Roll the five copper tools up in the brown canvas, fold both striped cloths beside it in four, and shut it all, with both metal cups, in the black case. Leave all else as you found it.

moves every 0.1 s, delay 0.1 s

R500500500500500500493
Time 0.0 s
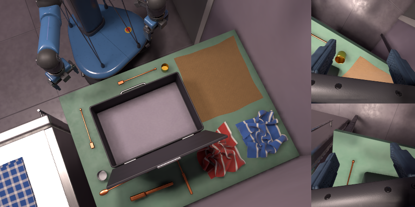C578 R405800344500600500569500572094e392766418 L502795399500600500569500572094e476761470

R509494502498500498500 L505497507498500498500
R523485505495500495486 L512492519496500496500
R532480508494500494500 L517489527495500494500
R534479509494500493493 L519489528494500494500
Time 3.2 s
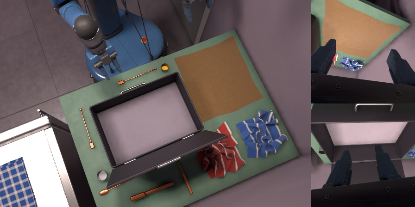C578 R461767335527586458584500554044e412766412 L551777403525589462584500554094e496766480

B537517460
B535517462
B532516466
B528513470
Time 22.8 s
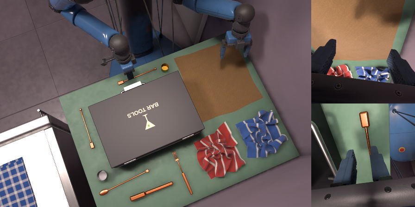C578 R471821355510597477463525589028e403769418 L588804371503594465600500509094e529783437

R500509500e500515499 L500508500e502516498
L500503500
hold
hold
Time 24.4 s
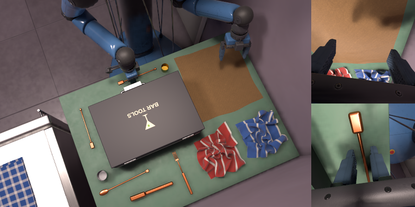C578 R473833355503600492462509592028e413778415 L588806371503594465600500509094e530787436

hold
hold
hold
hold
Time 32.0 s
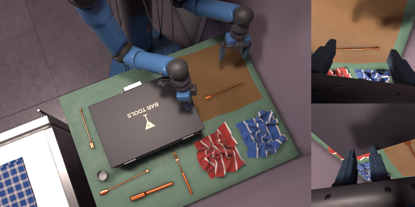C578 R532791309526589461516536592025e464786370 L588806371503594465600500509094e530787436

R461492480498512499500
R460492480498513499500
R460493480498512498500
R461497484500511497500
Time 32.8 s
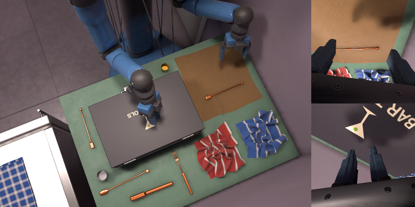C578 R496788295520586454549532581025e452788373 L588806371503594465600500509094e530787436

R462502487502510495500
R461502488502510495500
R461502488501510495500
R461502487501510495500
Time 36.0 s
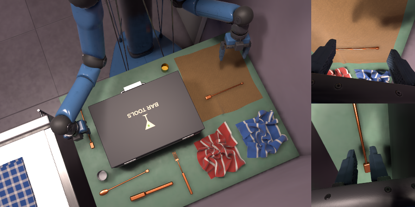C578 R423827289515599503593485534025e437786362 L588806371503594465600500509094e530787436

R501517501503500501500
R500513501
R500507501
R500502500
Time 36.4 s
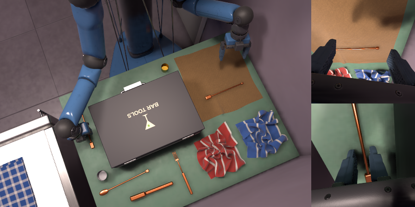C578 R423832289514599505593485534025e438786362 L588806371503594465600500509094e530787436

hold
R500500500500500500475
hold
hold
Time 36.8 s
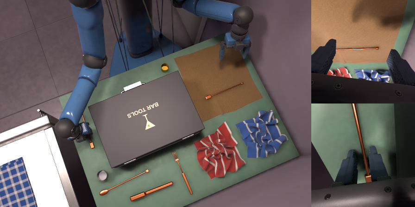C578 R423832289514599505593485534017e438786362 L588806371503594465600500509094e530787436

R500500500
hold
hold
hold
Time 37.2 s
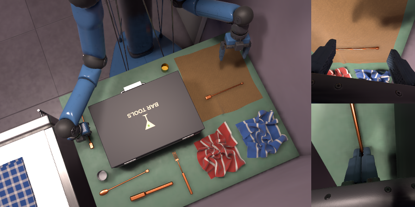C578 R423832289514599505593485534005e438786362 L588806371503594465600500509094e530787436

hold
R499494499
R498488499
R498486499
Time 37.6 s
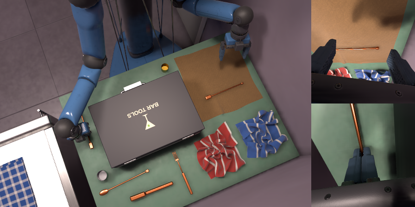C578 R422830289514599505593485534005e437786361 L588806371503594465600500509094e530787436

R498484498499500500500
R497476489493499502500
R496469478487498503500
R495466474485497503500
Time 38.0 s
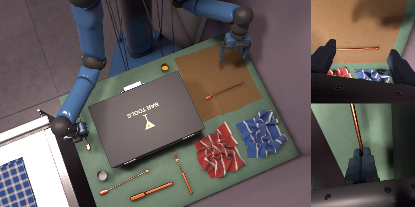C578 R421820284512599495593491536005e437785360 L588806371503594465600500509094e530787436

R496466475485496503500
R503471481487493503500
R509477488491490502500
R512481491493489501500
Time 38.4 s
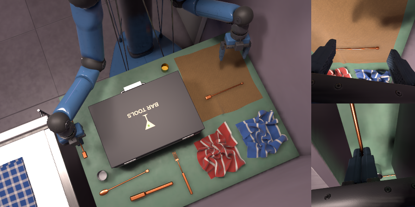C578 R422807275509597478588502547005e437785358 L588806371503594465600500509094e530787436

R513480491492488501500
R512480491492488501500
R512480491493488501500
R512480491493488501500
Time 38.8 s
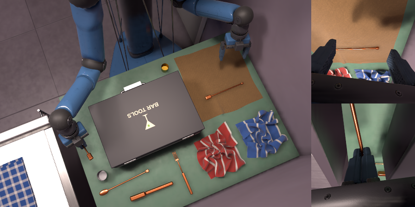C578 R427798271513594468578510561005e437784356 L588806371503594465600500509094e530787436

R512480491493488501500
R512480491492489501500
R513480491492489501500
R513480492493488502500
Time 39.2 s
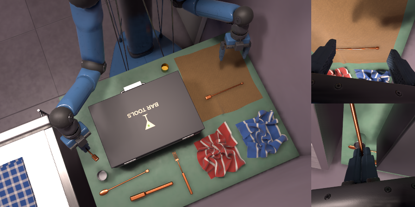C578 R433789267517590460566520573005e437784353 L588806371503594465600500509094e530787436

R514481493493488502500
R523489501494488503500
R532498511496488505500
R537501515496488507500
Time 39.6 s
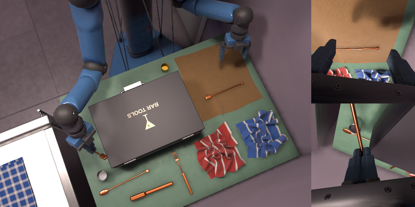C578 R443784268520588456550529582005e440784354 L588806371504594465600500509094e530787436

R538501516496488507500
R538501516496488507500
R537502515496488506500
R537502514497487506500
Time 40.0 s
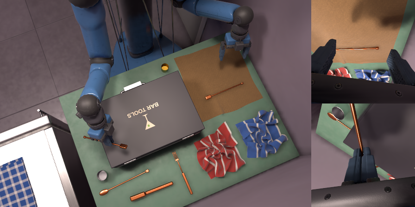C578 R460785275519587454530539587005e446786362 L588806371503594465600500509094e530787436

R537502515497487507500
R537501515496488507500
R537501515496488507500
R537501515497488506500
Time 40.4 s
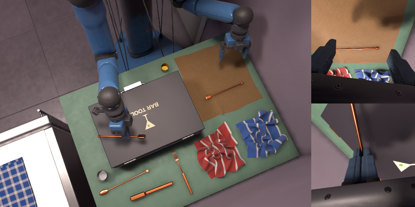C578 R477786281517586453508546588005e450787367 L588806371503594465600500509094e530787436

R537502515497488506500
R537502515496488507500
R534501514496488506500
R521501508498493503500
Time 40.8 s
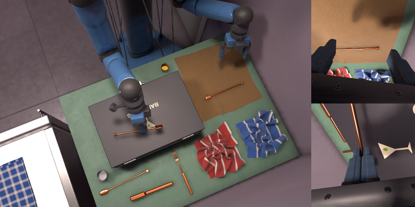C578 R493787288517585451487551585005e453788370 L588806371503594465600500509094e530787436

R507500503
hold
hold
hold
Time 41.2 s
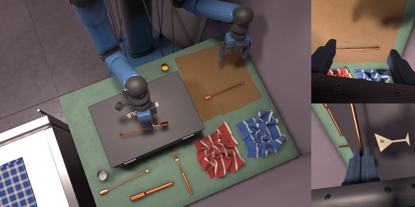C578 R495787288518585451486551585005e453788370 L588806371503594465600500509094e530787436

hold
R516501506499494503500
R533501513497490506500
R539501517499492504500
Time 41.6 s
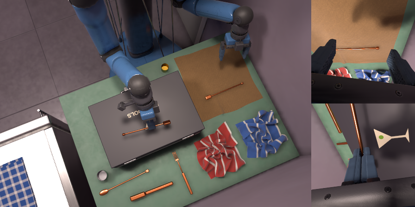C578 R502787291518585451477552582005e455788370 L588806371504594465600500509094e530787436

R540501519503496501500
R540501520504498499500
R541502520504498499500
R540502520504498499500
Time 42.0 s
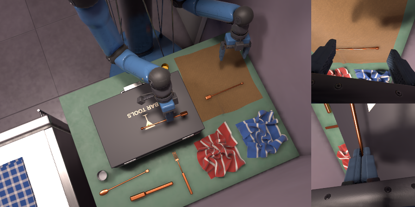C578 R520788300519587456473548583005e463786368 L588806371503594465600500509094e530787436

R540501520504498499500
R540501520504497499500
R541501520504497499500
R540501520504498499500
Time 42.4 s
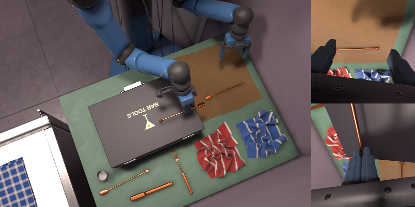C578 R538789308521590461470544585005e472783367 L588806371503594465600500509094e530787436

R540500520504498499500
R540501519503498499500
R540501519503498499500
R540501520504498499500
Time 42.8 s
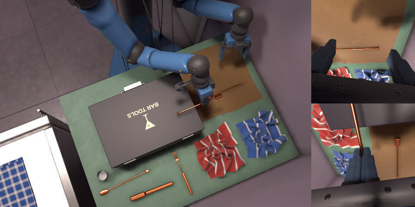C578 R556789317523591467468539586005e482779366 L588806371503594465600500509094e530787436

R540500520504498499500
R540500520504498499500
R538503520504498500500
R528518520506498503500
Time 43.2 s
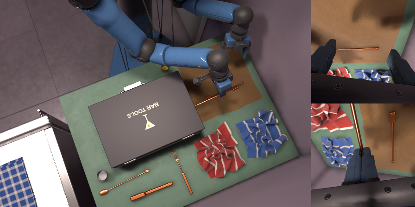C578 R574790326524593473466534588005e494773366 L588806371503594465600500509094e530787436

R516532519509499506500
R511538519510500508500
R510539519511500509500
R511539519511500509500
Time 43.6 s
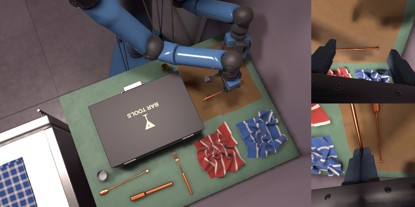C578 R580806335512598488462516591005e500768366 L588806371504594465600500509094e530787436

R511538519510500508500
R511536519509500508500
R510534517509500507500
R507525512506500505500
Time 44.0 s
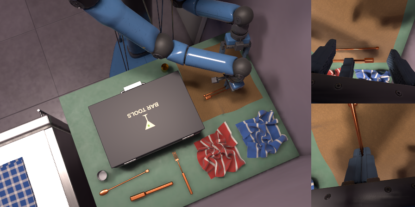C578 R585823343499600502462498592005e509759365 L588806371504594465600500509094e530787436

R504516505
R503511502
R503510501
R504510501
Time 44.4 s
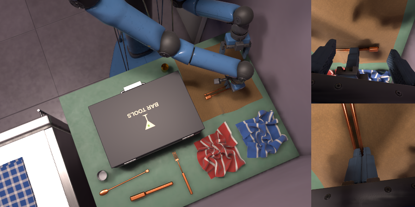C578 R587829344497600504462495592005e513755364 L588806371503594465600500509094e530787436

R504510501
R501509502501500500500
hold
hold
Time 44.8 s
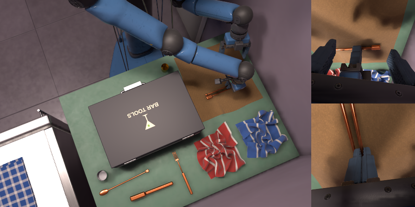C578 R588830345498600504462495592005e516751364 L587806371504594465600500509094e530787436

hold
R500508499500500500500
hold
hold
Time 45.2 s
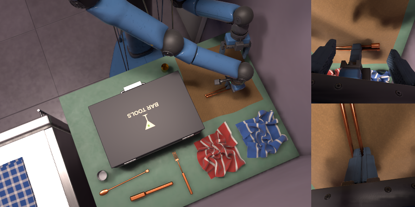C578 R589832345498600505462495592005e516751364 L588807371503594465600500509094e530787436

hold
hold
R499500500500500500510
R500500500500500500508
